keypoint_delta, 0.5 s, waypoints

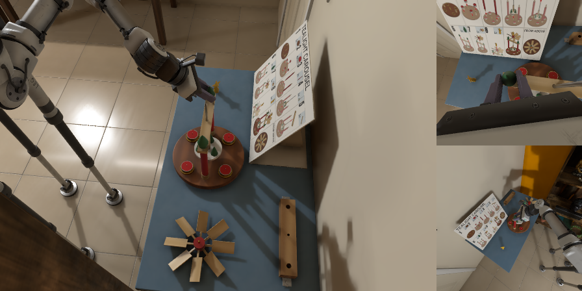R -25 715 643, 63 76 15, 24 -1 -97, 28. Base. Camera 940, 0 84 54, 100 0 0

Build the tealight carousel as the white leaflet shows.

R497492499496500517504500482 B500500500
